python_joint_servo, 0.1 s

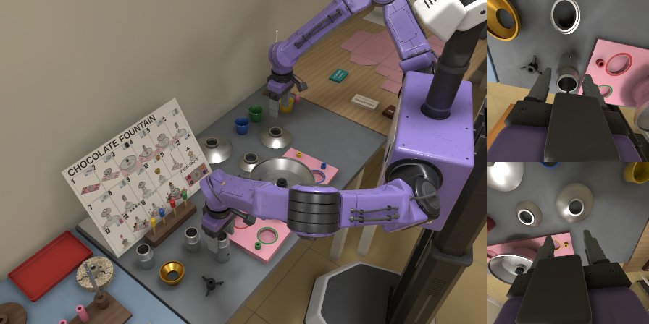R joints 146 24 21 107 -25 -62 66, 490 -221 171, 0 0 -100, -28 -96 0, 58. L joints 129 43 28 101 -46 -65 36, 508 294 92, 0 0 -100, -28 -96 0, 62. Torso joints 742. Base. Camera 208 963 1116, 23 -67 -71, -95 -33 0
right.servo_j([2.543, 0.428, 0.369, 1.867, -0.430, -1.078, 1.157])
right.gripper.move(0.058)
left.servo_j([2.257, 0.746, 0.488, 1.765, -0.809, -1.142, 0.630])
left.gripper.move(0.062)
torso.move(0.742)
base.move(0.000, 0.000, 0.000)

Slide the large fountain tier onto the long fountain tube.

left.gripper.move(0.022)
base.move(0.000, 0.000, 0.001)
